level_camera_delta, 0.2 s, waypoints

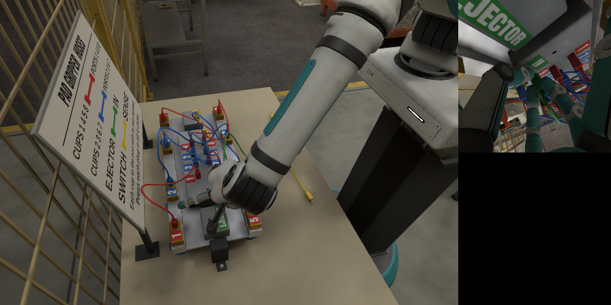R -4 548 415, -16 77 62, -15 -64 75, 14, tips 0 -15 146, 112 -36 130, 11 10 147, -11 10 147, -113 -37 129. Base. Camera 668, 1 73 69, 100 -1 0

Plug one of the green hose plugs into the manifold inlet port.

R514500505500500500510t500500500i502500498m463496479r537494478l500500500 B500500500
